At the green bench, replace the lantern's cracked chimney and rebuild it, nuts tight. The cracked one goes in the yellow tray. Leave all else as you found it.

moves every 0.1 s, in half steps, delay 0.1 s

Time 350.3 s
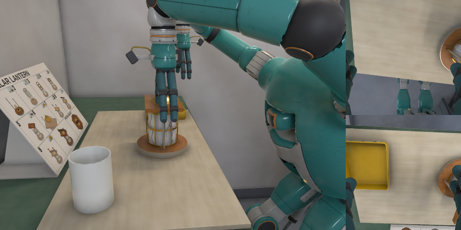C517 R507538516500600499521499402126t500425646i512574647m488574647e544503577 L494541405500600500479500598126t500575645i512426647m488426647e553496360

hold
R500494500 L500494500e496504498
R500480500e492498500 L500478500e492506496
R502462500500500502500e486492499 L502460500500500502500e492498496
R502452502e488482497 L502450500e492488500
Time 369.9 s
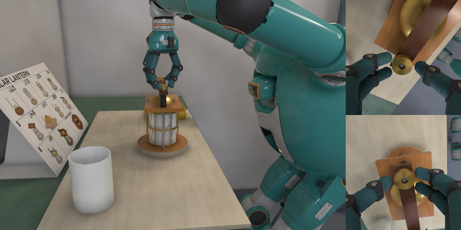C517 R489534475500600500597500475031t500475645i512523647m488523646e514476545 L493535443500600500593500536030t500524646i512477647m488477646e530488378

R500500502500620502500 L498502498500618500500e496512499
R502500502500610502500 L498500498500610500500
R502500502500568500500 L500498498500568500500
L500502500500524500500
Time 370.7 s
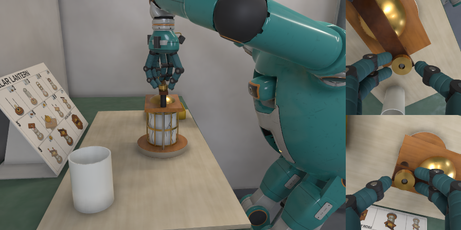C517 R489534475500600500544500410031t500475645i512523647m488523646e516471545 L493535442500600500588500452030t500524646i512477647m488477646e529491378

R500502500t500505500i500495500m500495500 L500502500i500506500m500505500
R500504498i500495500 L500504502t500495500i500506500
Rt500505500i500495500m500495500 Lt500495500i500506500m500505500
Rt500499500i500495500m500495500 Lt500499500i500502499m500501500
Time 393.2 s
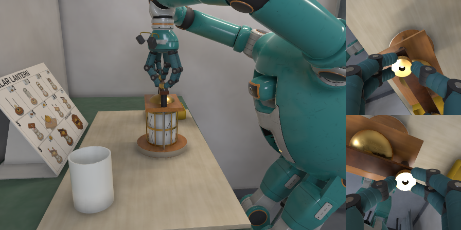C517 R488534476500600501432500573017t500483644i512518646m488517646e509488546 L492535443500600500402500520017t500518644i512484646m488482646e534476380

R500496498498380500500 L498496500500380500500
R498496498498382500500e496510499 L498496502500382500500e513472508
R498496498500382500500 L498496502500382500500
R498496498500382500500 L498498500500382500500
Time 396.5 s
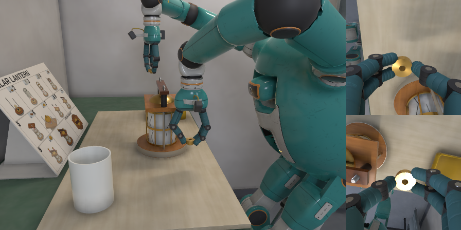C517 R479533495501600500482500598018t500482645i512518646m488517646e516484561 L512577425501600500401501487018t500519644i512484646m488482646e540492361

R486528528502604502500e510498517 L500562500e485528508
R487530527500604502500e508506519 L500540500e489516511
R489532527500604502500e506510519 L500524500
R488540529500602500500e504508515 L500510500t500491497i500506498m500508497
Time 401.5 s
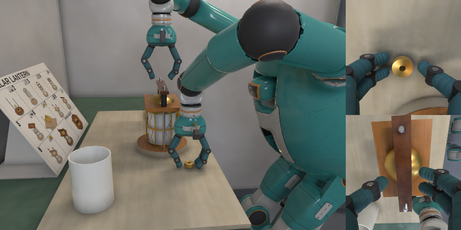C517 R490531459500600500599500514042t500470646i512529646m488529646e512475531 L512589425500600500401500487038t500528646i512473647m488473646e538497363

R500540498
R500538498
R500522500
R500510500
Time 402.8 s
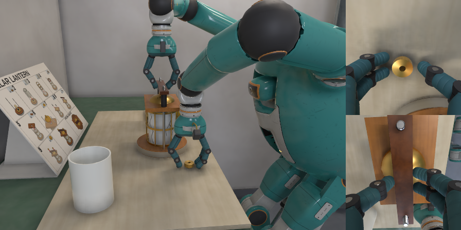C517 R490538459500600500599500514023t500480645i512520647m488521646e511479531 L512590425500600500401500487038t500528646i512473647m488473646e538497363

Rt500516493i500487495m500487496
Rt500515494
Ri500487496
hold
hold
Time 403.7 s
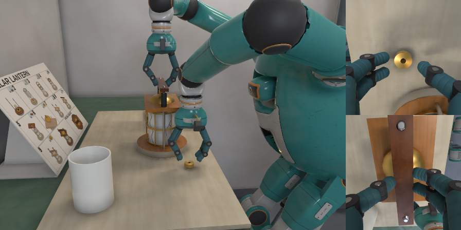C517 R490534459500600500599500514021t500481644i512519646m488519646e511477531 L512579425500600500401500487038t500528646i512473647m488473646e541492361

R484440512 L500400500e527450493
R468446526 L498400500e527450495
R453476540 L493402505e520456503
R439510551 L486406512e511460511
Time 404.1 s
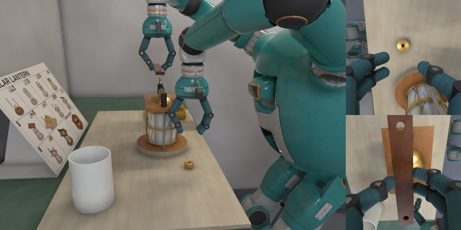C517 R484524464500600500599500514021t500481644i512519646m488519646e513474533 L512557425500600500401500487038t500528646i512473647m488473646e546482360

R430538560 L477408519
R427548563 L470408526
R428554561 L468416532
R430558558 L461424535
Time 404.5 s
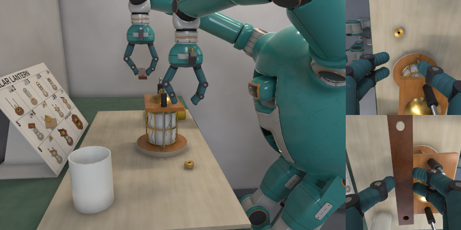C517 R468533477501600500599499514021t500481644i512519646m488519646e510481539 L506538430500600500401500487038t500528646i512473647m488473646e545475366

R439570551 L450448544
R450582544 L441472553
R464590532 L445494549
R477592519 L461508535
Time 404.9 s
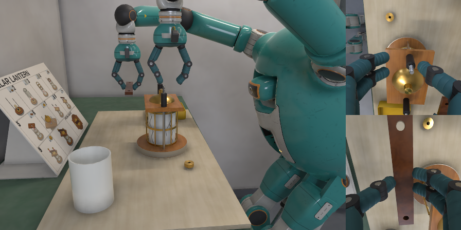C517 R457550487500600500599500514021t500481644i512519646m488519646e507491542 L495530441501600500401501487038t500528646i512473647m488473646e537473378

R491600509 L480510518
R498604502 L493504505
R502608498e492548499
R502604498e493544493 Le504494501
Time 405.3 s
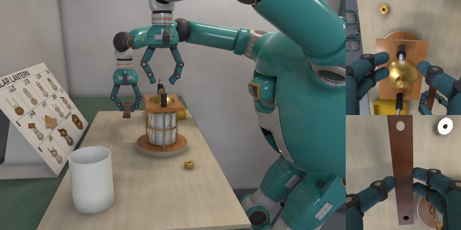C517 R456573488500600500599500514021t500481644i512519646m488519646e505502543 L492532443500600500401500487038t500528646i512473647m488473646e535474381

R500588500
R500564500
R500542500
R500524500
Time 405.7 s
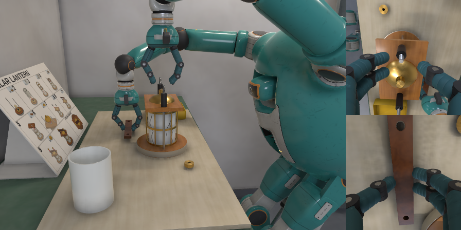C517 R456588488500600500599500514021t500481644i512519646m488519646e504509541 L492532443500600500401500487038t500528646i512473647m488473646e535473382

R500512500
hold
R500502500
hold
Rt500511496i500490497m500491497 L500504500
R500500500t500504499i500497499m500497499 L500522500
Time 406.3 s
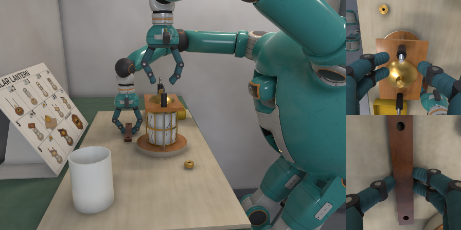C517 R456589488500600500599500514021t500481644i512519646m488519646e504510541 L492532443500600500401500487038t500528646i512473647m488473646e535473382

Rt500499500i500501500m500501500 L502542500
Rt500498500i500502500m500502500 L502558500
Rt500497500i500503500m500503500 L500562500
R500500500t500496500i500504500m500504500 L500546500
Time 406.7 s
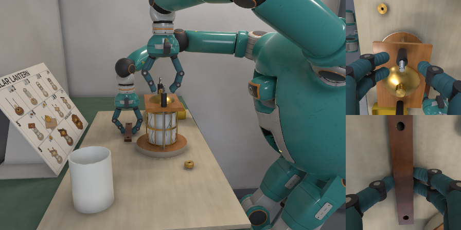C517 R456589488500600500599500514024t500479645i512521646m488521646e504510541 L492541443500600500401500487038t500528646i512473647m488473646e533478380

Rt500491500i500509500m500509500 L500526500
Rt500490501i500509501m500509501 L500510500
Rt500494501i500505501m500505501
hold
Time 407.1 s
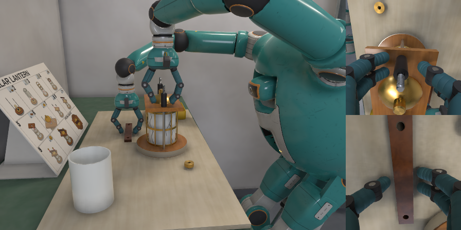C517 R456589488500600500599500514041t500471645i512528646m488528646e504510541 L492546443500600500401500487038t500528646i512473647m488473646e533479380

Ri500501500m500501500 L500500500
Lt500495500i500505500m500503501
Rm500502500 Lm500504501
Rm500501500 Lt500495500i500505500m500504500
Lt500495500i500505500m500505500
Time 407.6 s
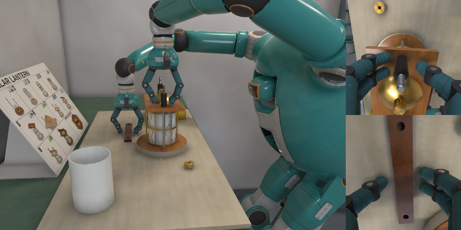C517 R456589488500600500599500513043t500469646i512529647m488530646e504510541 L492546443500600500401500487031t500524646i512477647m488476647e533479380

Rt500501500 Lt500495500i500505500m500506500
Lt500495500i500505500
Lt500495500i500505500m500505500
Lt500495500i500505500m500506500
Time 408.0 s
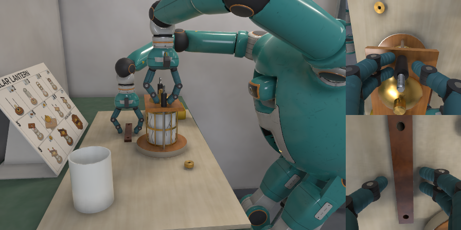C517 R456589488500600500599500513043t500470646i512529647m488530646e504509541 L492546443500600500401500487019t500519646i512482647m488481647e533479380

Lt500495500i500505500m500506500
Lt500495500i500505500m500506500
Lt500497500i500506500m500506500
Lt500496499i500503499m500503499
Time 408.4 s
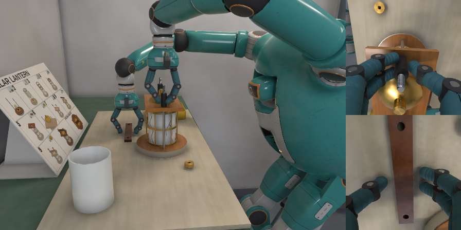C517 R456589488500600500599500514043t500470646i512529647m488530646e504509541 L492546443500600500401500487010t500514646i512488648m488487648e533479380

Rt500501499 Lt500490495i500507496m500507496
Lt500483492i500511494m500511494
Lt500482491i500512494m500513494
Rt500499500 Li500512495
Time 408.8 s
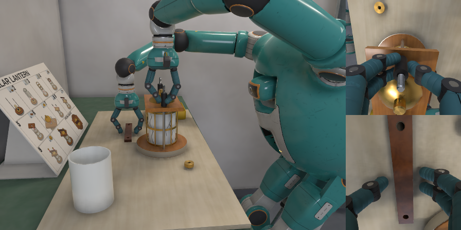C517 R456589488500600500599500514041t500471645i512529646m488530646e504510541 L492546443500600500401500487006t500512645i512489646m488488646e533479380

hold
Ri500499500
hold
R500496500t500503500i500496500m500496500
R500470500t500504500i500495500m500495500 L500490500
R500440500i500495500 L500478500
R500414500t500504500i500496500m500496500 L500458500
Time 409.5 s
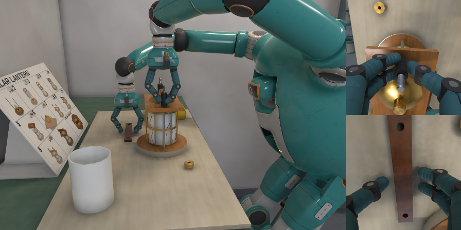C517 R456583488500600500599500514035t500473645i512525646m488526646e505506542 L492544443500600500401500487006t500512645i512489646m488488646e533478380

R498398500t500499500i500499500m500500501 L500442500
R498392500t500504499i500497499m500497499 L500426500e515466508
R500392500t500502500i500499500m500498500 L501422496
R506394499t500505499i500496499m500496499 L502428482
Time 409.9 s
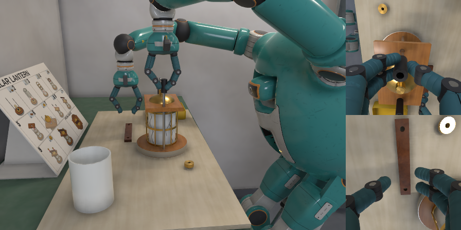C517 R456563488500600500599500514031t500475645i512522646m488524646e506495543 L492532443500600500401500487006t500512645i512489646m488488646e536472381

R513396496t500510497i500492498m500492498 L505440462
R526400489t500501500i500499500m500499500e514446498 L505474444
R542408483t500505499i500496499m500495499e518446500 L506512436
R560420475t500495503i500504502m500504502 L506554440
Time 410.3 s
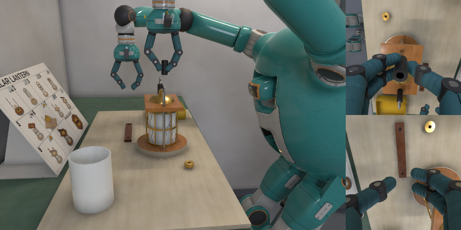C517 R460540486500600500599500514020t500481643i512518645m488519645e510484543 L493522434500600500401500487006t500512645i512489646m488488646e541471374

R574442471t500496502m500503501 L504582452
R585460467i500504501 L502592466
R591488465 L503602474e501532474
R578504472 L502606482
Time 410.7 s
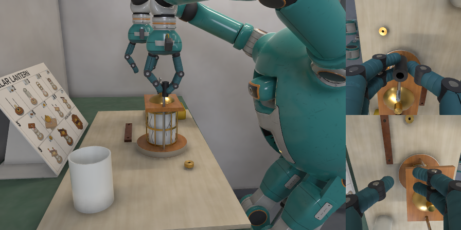C517 R477529480499600500599500514026t500478645i512521647m488521646e513477545 L494540425500600500401500487006t500512645i512489646m488488646e542479366

R555508479 L502606488
R528508489 L501606494
L500606498
L500606500
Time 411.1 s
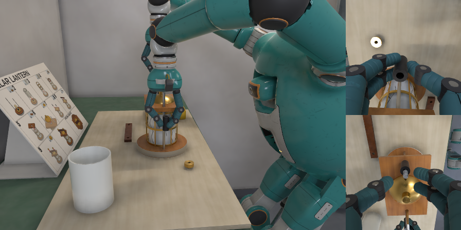C517 R487531476500600500599500514027t500477645i512522646m488522646e514476546 L494566422501600500401501487006t500512645i512489646m488488646e539489365

R500500500 L500602500e479542509
L500584500
L500560500
L500540498
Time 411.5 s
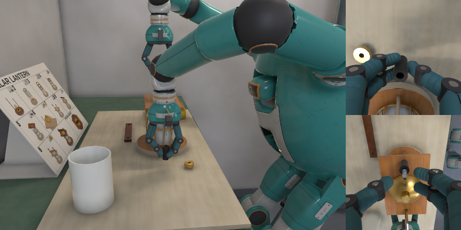C517 R487531476500600500599500514027t500477645i512522646m488522646e514476546 L494585422501600500401501487006t500512645i512489646m488488646e535497366

R500500500 L500522500
L500510502
L500504500
hold
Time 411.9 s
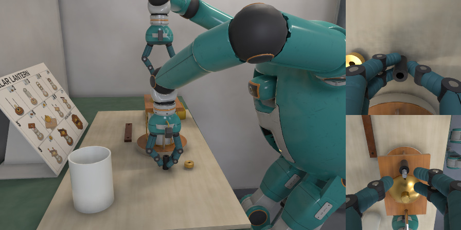C517 R487531476500600500599500514027t500477645i512522646m488522646e514476546 L494588422500600500401500487006t500512645i512489646m488488646e534498366

hold
R500522498 L500498500t500488495i500509497m500510497
R500544498 Lt500496498i500503499m500503499
R500560500 L500498500t500501500i500499500m500499500
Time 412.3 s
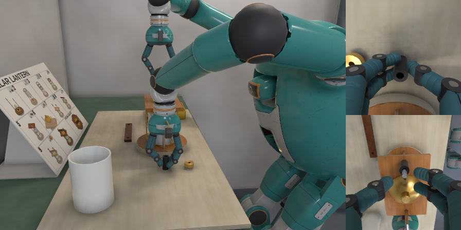C517 R487534476500600500599500514027t500477645i512522646m488522646e513478546 L494587422500600500401500487007t500512645i512488646m488488647e534498366

R500562500 Lt500502500i500498500m500498500
R502548500 Lt500503500i500497500m500497500
R500526500 Lt500504500i500496500m500496500
R500510500 Lt500508500i500492500m500492500
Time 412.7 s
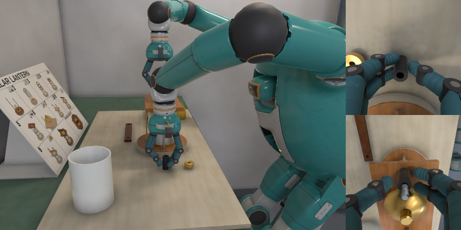C517 R487545476500600500599500514027t500477645i512522646m488522646e511482546 L494587422500600500401500487013t500515645i512485646m488485647e535498366

hold
Lm500496500
hold
Rt500504500i500496500m500496500
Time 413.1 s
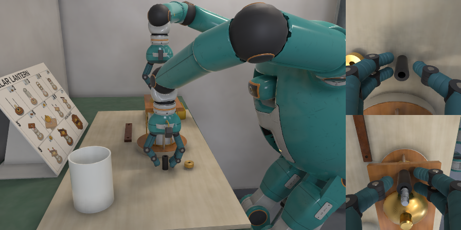C517 R487546476500600500599500514027t500477645i512522646m488522646e511483546 L494587422500600500401500487027t500523645i512478647m488478647e535498366

Rt500505500m500495500
Rt500505500i500496500
Rt500505500i500496500m500495500
Rt500505500i500496500m500495500
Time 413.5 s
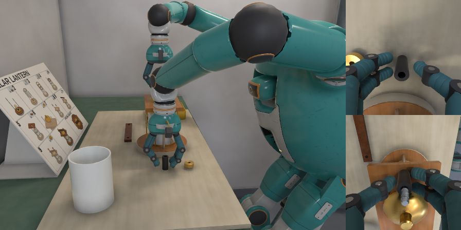C517 R487546476500600500599500514017t500483645i512517646m488517647e511483546 L494587422500600500401500487027t500523645i512478647m488478647e535498366

Rt500505500i500496500m500495500
Rt500505500i500495500m500495500
Rt500499500i500495500m500495500
Rt500502500i500499500m500499500
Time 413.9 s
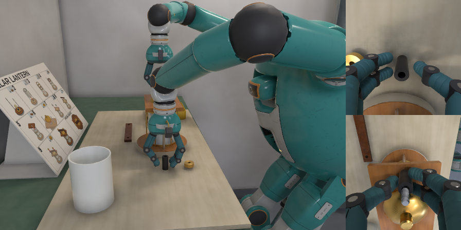C517 R487545476500600500599500514010t500485646i512514647m488512647e511482546 L494587422500600500401500487027t500523645i512478647m488478647e535498366

Rt500508497i500495498m500496498
Rt500516493i500492496m500492496
Rt500519491i500487495m500488495
Rm500489495
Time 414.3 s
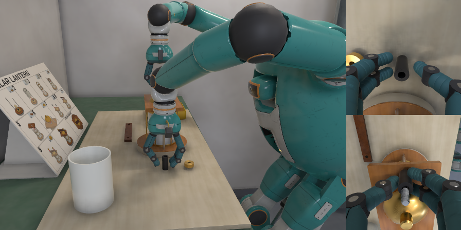C517 R487546475500600500599500514007t500488645i512513646m488510646e511483546 L494587422500600500401500487027t500523645i512478647m488478647e535498366

Ri500487494m500489495
hold
Ri500487495
hold
R502498500 L500496500t500505500i500496500m500495500
R500490500 L500472500t500513500i500487500m500487500
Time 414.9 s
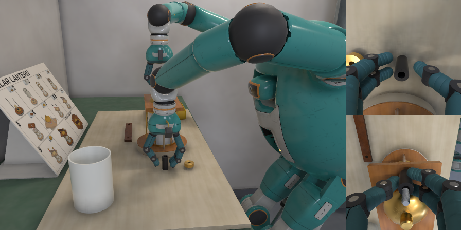C517 R487545475500600500599500514006t500488645i512513646m488510646e511483546 L494586422500600500401500487032t500525645i512476647m488476647e535498366

R500478500 L500442500t500521500i500480500m500479500
R502458500 L500416502t500525500i500475500m500475500
R500442500 L500404500t500527500i500473500m500473500
R500426500 L500398500t500527500i500472500m500472500
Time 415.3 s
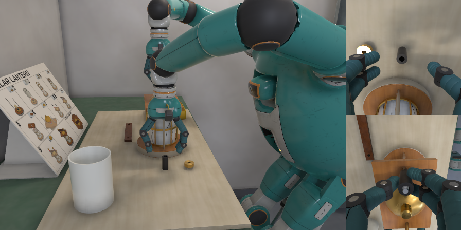C517 R487537476500600500599500514006t500488645i512513646m488510646e512479546 L494571422500600500401500487082t500551646i512451647m488451647e538491365

R500420502e517462494 L502398502t500522500i500477499m500477499e520452501
R494426517 L500406512e513454510
R487442537 L497416526e504462519
R483474552 L493432552t500502500
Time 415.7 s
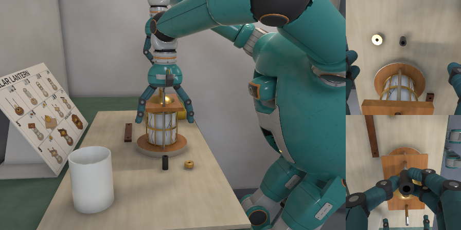C517 R486522479500600500599500514006t500488645i512513646m488510646e516473548 L494550425500600500401500487126t500572646i512429647m488429647e541481366

R480510562 L490448577i500499500m500499500
R482552558 L491456590
R486580549 L490456593
R489596535 L490458593
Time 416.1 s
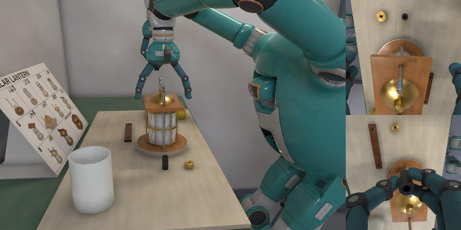C517 R482531491500600500599500514006t500488645i512513646m488510646e517478558 L492540443500600500401500487126t500573646i512428646m488428647e534477380

R493602525e494538528 L492458592
R496604518e493536519 L493466574
R496604514e490540513 L495474554
R499608508e487546508 L498488528
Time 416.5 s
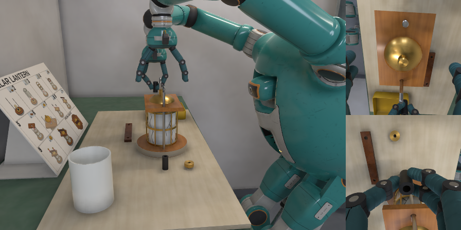C517 R481556496500600500599500514006t500488645i512513646m488510646e515487562 L491532460500600500401500487126t500573646i512428646m488428647e530474395

R500606502e486542498
R502606498
R502600498i500486494m500490496
R500582500
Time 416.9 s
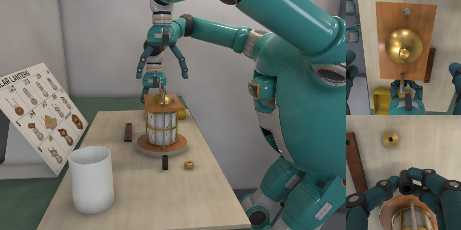C517 R481576496500600501599500514006t500488645i512513646m488510646e511497561 L491531460500600500401500487126t500573646i512428646m488428647e530473396

R500562500
R500540500
R500524500
R500510500
